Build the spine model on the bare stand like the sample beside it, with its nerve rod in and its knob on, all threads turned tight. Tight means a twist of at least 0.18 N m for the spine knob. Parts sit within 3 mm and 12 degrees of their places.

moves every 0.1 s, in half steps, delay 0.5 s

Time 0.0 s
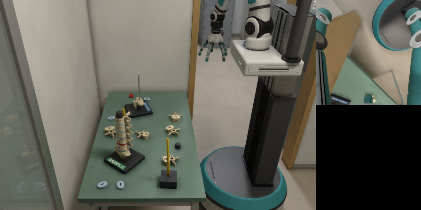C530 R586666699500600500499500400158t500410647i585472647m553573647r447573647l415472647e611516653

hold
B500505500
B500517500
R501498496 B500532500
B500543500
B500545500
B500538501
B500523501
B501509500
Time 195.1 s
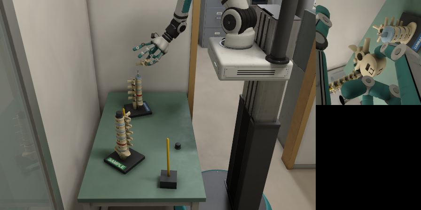C530 R480645626433571478573557461079t500407646i527492649m488483593r482522648l414472647e547506609

R487522503
R496522501501500502500
R500518500
R502512500
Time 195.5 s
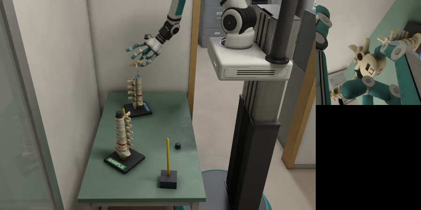C530 R470648629432570478572559463079t500407646i527492649m488483593r482522648l414472647e541511611

R502508499
R502508499
R502508499
R502508499
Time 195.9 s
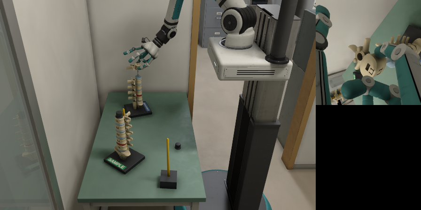C530 R467653630431569478571560464079t500407646i527492649m488483593r482522648l414472647e537516614

R502506499
hold
hold
hold
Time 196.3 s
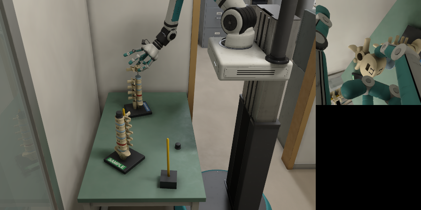C530 R467655630431569478571560464079t500407646i527492649m488483593r482522648l414472647e536518615

R502504499
R504512499500500498500
R504516499
R502516499
R502518499
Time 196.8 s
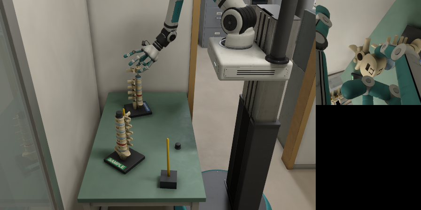C530 R467657630431569478571560464079t500407646i527492649m488483593r482522648l414472647e535519616

R502520499
R502518499
R502512500
R502506499
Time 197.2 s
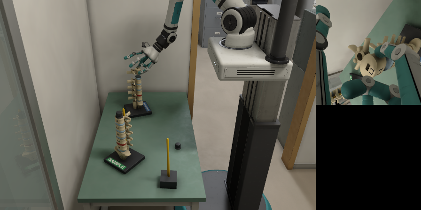C530 R467660630432569478572559464079t500407646i527492649m488483593r482522648l414472647e534521616

hold
hold
hold
hold
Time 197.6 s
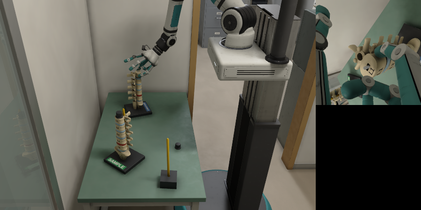C530 R467664630432569478572559464079t500407646i527492649m488483593r482522648l414472647e533524618

Ri510497500r494508500
Ri508497499r495507499
hold
Ri509497499r495508499
Ri510496500r494509500
Ri510496500r494510500
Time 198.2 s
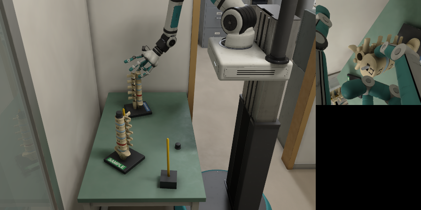C530 R467665630431569478572560464079t500407646i527492649m488483593r482522648l414472647e532525619

Ri510496500r494509500
Ri507497499
hold
hold
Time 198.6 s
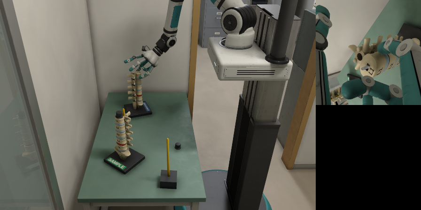C530 R467665630432569478572559464085t500407646i535489648m488483593r477529647l414472647e532525619

hold
R510490502
R519480505
R529470507
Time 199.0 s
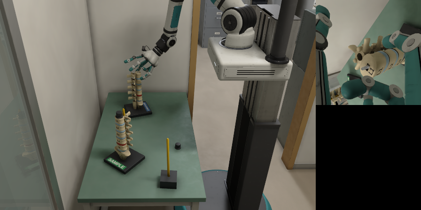C530 R467665630432569478572559464093t500407646i546485647m488483593r471540647l414472647e532525619

R535466509
R533468508
R525474506
R514486503
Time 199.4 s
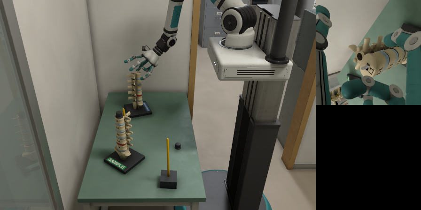C530 R468664630432569478572560464094t500407646i548484647m488483593r470541647l414472647e533524619

hold
hold
R500498498
R504496499t500505501i498501500m506508520r502498499l502501500
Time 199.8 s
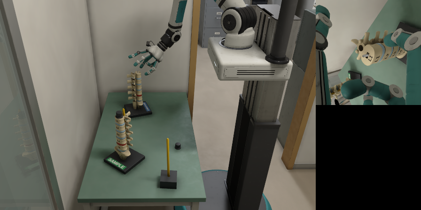C530 R473658632431569478572560464094t500407646i548484647m488483593r470541647l414472647e539519618

R514486502t500509501i495502500m529541549r504496499l505502500
R521476505502500500500t500511500m538553550l508503500
R521468507515494498500t500511500i496501500l509503500
R519466507531486493500t500510499r501498500l510503499
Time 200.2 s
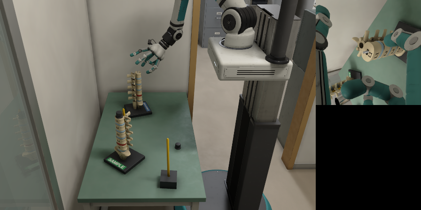C530 R476656633431569478572560464094t500407646i548484647m488483593r470541647l414472647e540517618

R514460503542478490500t500511500l510503499
R512456503551472488500t500511500l510503500
R510446501559462486500t500511500l510503500
R511436499566454484500t500511500l511504500
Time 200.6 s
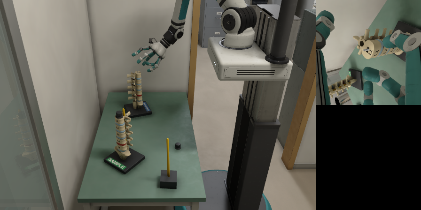C530 R478654633431569478572560464080t500415647i545485647m507510635r473538646l419474647e543515617

R510426494568448484500t500511500l511504500
R505422489568442486500t500511500l511504500
R499424481565436488500t500511500l511503500
R492426475561432489500t500511500l512503500
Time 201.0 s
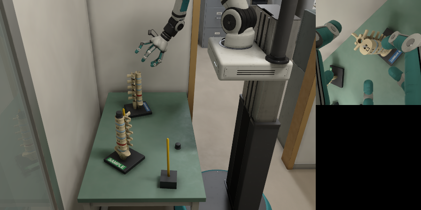C530 R481647635437577488578561489092t500427647i543486647m526536646r473536646l430477646e547505607

R487428470556430490500t500503500i495502499m498496500r503497500l504501500
R482432464554428491500t500512497i481506494m489485495r511485495l517506496
R481436460551426493500t500502500i501500500m501500500r500501500l501501500
R480440456551424493500t500503500i505499501m503504501r497504501l503501500
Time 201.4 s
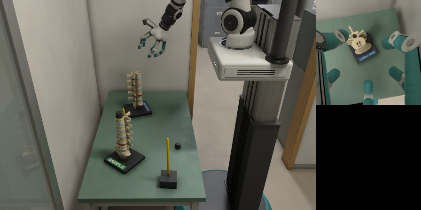C530 R483631635448585511575540552082t500442647i543486647m526536646r474536646l444482647e556493589

R479446451552424491500i510497503l497499502
R478452449550424490500
R481456446550424492500
R483460444550424492500
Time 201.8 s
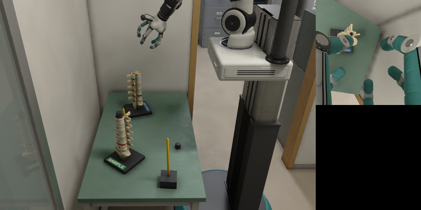C530 R480615628446582520537501593070t500452646i538488645m524532646r477533646l455485646e567487575

R484464442550426490500
R482468440552426491500
R483474438551426493500
R485480436551426493500
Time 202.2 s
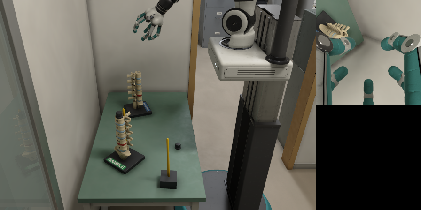C530 R475603618440578519480463590073t500455646i542486647m526536647r474536647l457486647e577486566

R484484434551426493500
R483488431551426493500
R483498431553424495500
R485506430553424495500
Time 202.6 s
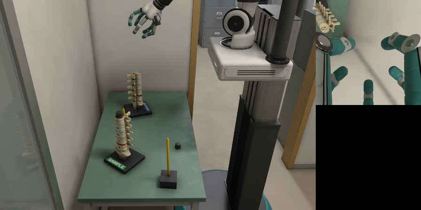C530 R471595605437576514435438545074t500455646i542486647m527536647r474536647l457486647e584485562

R486518426551426493500
R488530425551426493500
R491546421550424492500
R498560421548424490500
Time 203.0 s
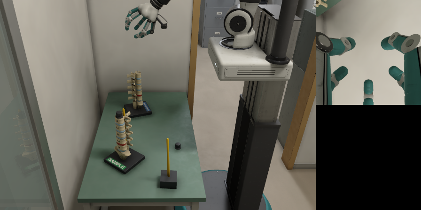C530 R467592590435576508425438477074t500455646i542486647m527536647r474536647l457486647e588486562

R503574424546424489500
R511588426542426488500
R521596435536432487500
R529598443533438486500
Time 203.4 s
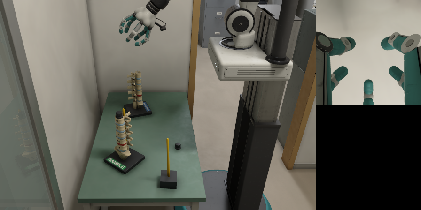C530 R464595576436577503448459425074t500455646i542486647m527536647r474536647l457486647e584485563

R535594453526444486500
R537588460522450485500
R544590466520452485500
R552596468520452485500
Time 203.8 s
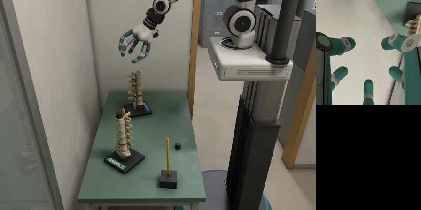C530 R464613557445583496506499400074t500455646i542486647m527536647r474536647l457486647e569486563

R561600472519452484500
R566600478519452484500
R570596483517452484500
R575594488515454481500
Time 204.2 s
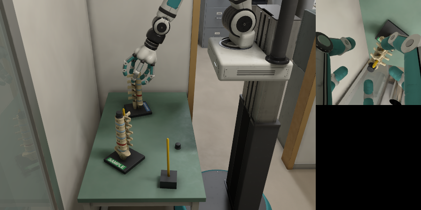C530 R471634546457590493548517414074t500455646i542486647m527536647r474536647l457486647e551491559

R580592496513456483500
R582588501511458482500
R580580504508462484500
R575572505508466485500
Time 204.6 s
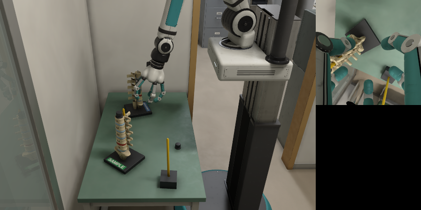C530 R484656540471595493578520440074t500455646i542486647m527536647r474536647l457486647e534500552

R568562509505472487500
R558552509505478489500
R545544510502484490500
R533538508502488492500
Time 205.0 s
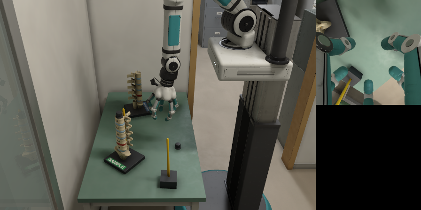C530 R501677538486599496595512472074t500455646i542486647m527536647r474536647l457486647e519514544

R517522504
R508506502
hold
hold
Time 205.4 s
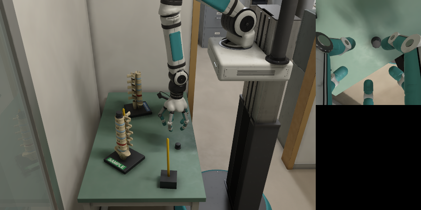C530 R514690539496600499600504492074t500455646i542486647m527536647r474536647l457486647e511528537

hold
hold
R501498502
R501498504
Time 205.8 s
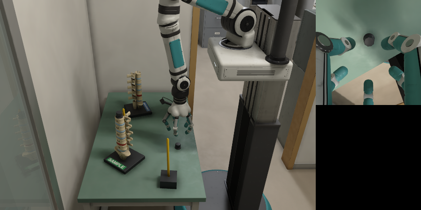C530 R520697540500600500600500499074t500455646i542486647m527536647r474536647l457486647e508534535

hold
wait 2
R501516502t500503500i496501500m498497500r502497500l504501500
R501534502t500506500i493502500m496494500r504494500l507502500
R499550504t500509500i490503500m494492500r506492500l510503500
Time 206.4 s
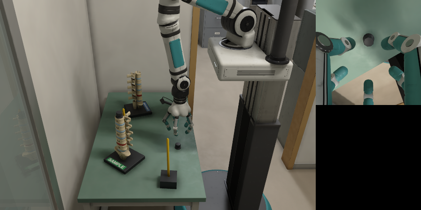C530 R520697540500600500600500499074t500455646i542486647m527536647r474536647l457486647e508534536

R499558504t500511500i489503500m493491500r507491500l511504500
R501560502t500506501i495502500m497496500r503496500l505502500
R501558502t500504501i495502500m497496500r503495500l505502500
R501548502t500501500i497501499m498497499r502497499l503501499
R501538502t500505498i491503497m495493497r505493497l509503497
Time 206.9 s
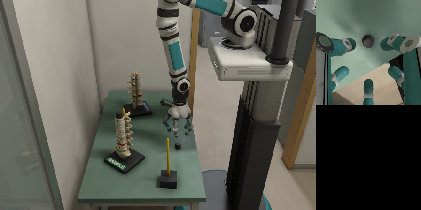C530 R520701540500600500600500499069t500458646i540487647m525534647r475534647l460487647e506538535

R501526502t500502500i499500500m499499500r501499500l501500500
R502518500t500504499i496501499m498497499r502497499l504501499
R502512500t500499500i503499501m501502501r498502501l497499501
R501508502t500499500
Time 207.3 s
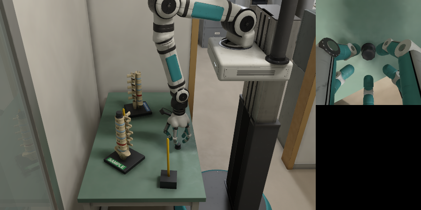C530 R520714541500600500600500499051t500467647i531490647m520527647r481527647l468490647e501552534

R501504502i503499501m501502501
hold
Rr500501501
hold
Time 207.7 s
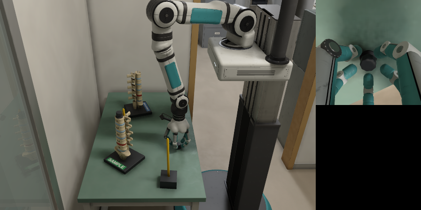C530 R520721541500600500600500499042t500470646i526491646m517523646r483523646l473491646e499559533

Rt500501500i499501500m499499500r501500500l501500500
Rt500504500i495502500m497496500r503496500l504501500
hold
Rt500504500i495501500m497496500r503496500l504501500
Rt500504500i495501500m497496500r503496500l504501500
Rt500504500i495501500m497496500r503496500l504501500
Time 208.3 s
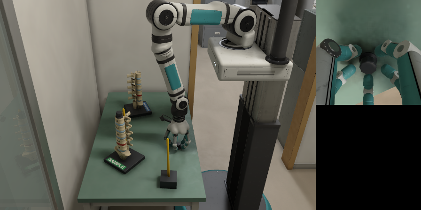C530 R520722541500600500600500499045t500469646i529491647m518525646r482525647l471491646e499560533

Rt500504500i495502500m497496500r503496500l504501500
Rt500504500i495502500m497496500r503495500l504502500
Rt500504500i495502500m497496500r503495500l504502500
Rt500504500i495502500m497496500r503495500l504502500
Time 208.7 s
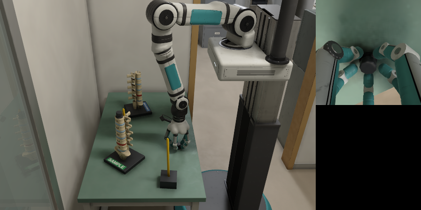C530 R520722541500600500600500499036t500474646i524492647m515521647r485521647l475492646e499560533

Rt500504500i499500499m500499499r500500499l499500500
Rt500502499i494502497m497496497r504495497l504501498
Rt500505497i490503494m494492495r507491494l509503495
Rt500507495i486505492m492488493r509487492l513504493
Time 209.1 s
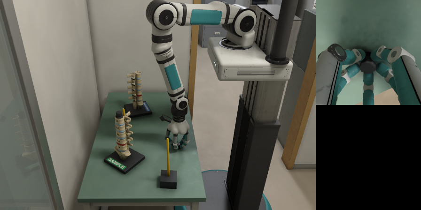C530 R520722541500600500600500499025t500479646i519494647m512516647r488517647l479493646e499560533

Ri487505493m492489494r508489493
Rm493490494
hold
hold
R501482502
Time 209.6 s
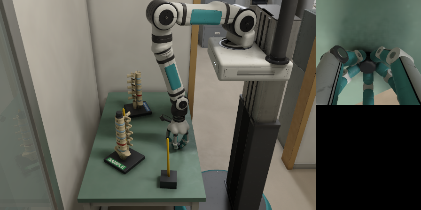C530 R520722541500600500600500499022t500480647i517494647m511515646r489515647l480493646e499560533

R499466504500500502500
R497452505499500506500
R493444504498502508500
R482442506494504515500
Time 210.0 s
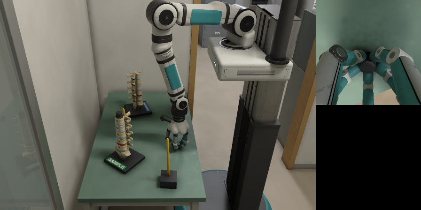C530 R520722541500600500600500499021t500480646i517494647m510514646r489515647l481493646e499560533

R471442509492504525500
R457436516490506530500
R446426519491510535500
R434420524491514535500
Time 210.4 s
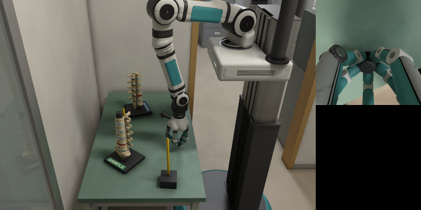C530 R519716541498600500600502499021t500480646i517494647m510514646r489515647l481493646e500554534

R427418529492516533500
R423418536494516530500
R424420540495516526500
R423422544496518522500
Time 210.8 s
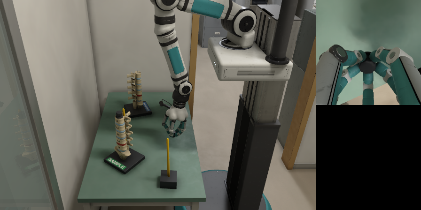C530 R514705542485599496599515496021t500480646i517494647m510514646r489515647l481493646e502542540

R425424549497518520500
R428424554498518516500
R429422558498520514500
R434422564499520510500
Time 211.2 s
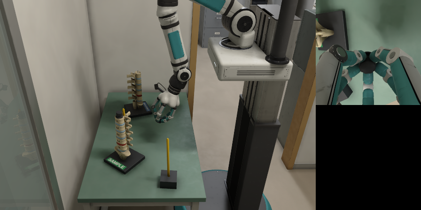C530 R496685549458590493590540483021t500480646i517494647m510514646r489515647l481493646e507528551

R441422569498520508500
R446422575499520504500
R449422578500520502500
R458422584499520498500
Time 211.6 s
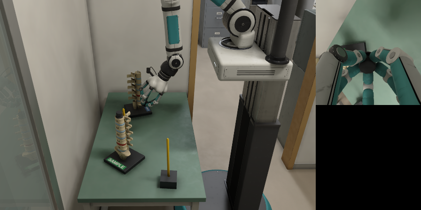C530 R478668559445583498580552470021t500480646i517494647m510514646r489515647l481493646e516514561

R465426586500520494500
R480444571500516492500
R491464551498512491500
R495472544498510493500
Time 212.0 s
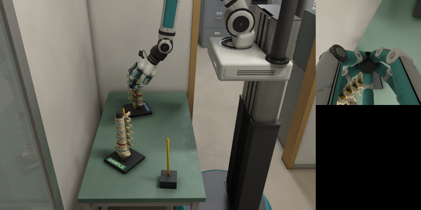C530 R466653572440580504572556459021t500480646i517494647m510514646r489515647l481493646e529503569

R495472542500510494500
R497476543498510493500
R501482537496508491500
R504486534498506491500
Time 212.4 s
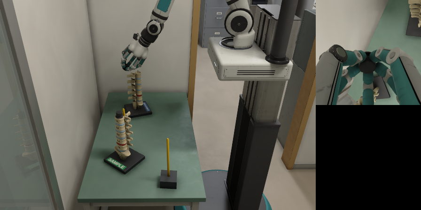C530 R457637590444582512567554449021t500480646i517494647m510514646r489515647l481493646e540496573

R504488532498506491500
R507490531497506489500
R505490530497506489500
R506490533495506488500
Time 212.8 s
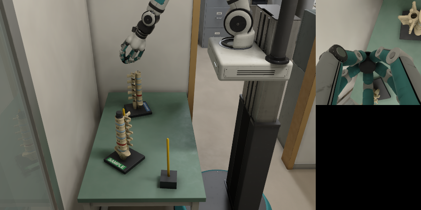C530 R456631601450586515566548442021t500480646i517494647m510514646r489515647l481493646e544495575

R512494549491508479500
R520500565487512470500
R526508567486512467500
R529514557487510470500
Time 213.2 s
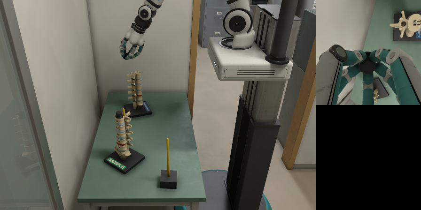C530 R456629607458589515567542438021t500480646i517494647m510514646r489515647l481493646e544494577

R528518544488508474500
R526522536489506477500
R523528524492504482500
R516530517495504488500
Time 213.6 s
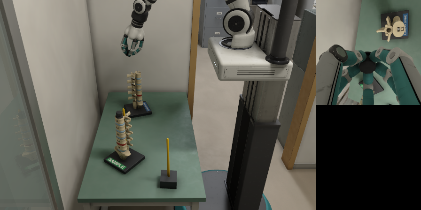C530 R459628617473596511568527431021t500480646i517494647m510514646r489515647l481493646e542497581

R508520508
R503508503500500498500
hold
hold
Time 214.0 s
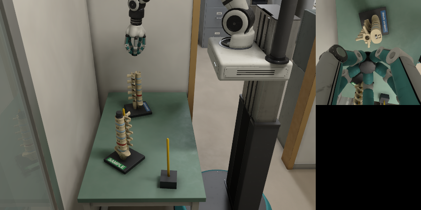C530 R465632628494600502566506425021t500480646i517494647m510514646r489515647l481493646e536502589

hold
hold
hold
R505498497
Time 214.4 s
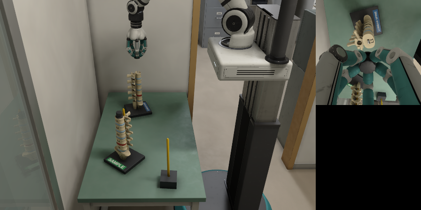C530 R467637630500600500565500424021t500480646i517494647m510514646r489515647l481493646e533506592

hold
R502498499
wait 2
R502510500t500507497m494490494l511503495
R502524500t500506497i489506494m495491494r507491494l510503495
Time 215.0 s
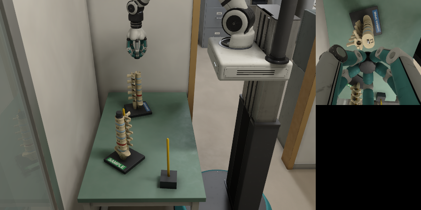C530 R467637630500600500565500424021t500480646i517494647m510514646r489515647l481493646e533506592

R502534500
R502536500i490505494m495492495r506491495l509503496
R502536499r506492495
R502534499t500506498i490505495
R502530499
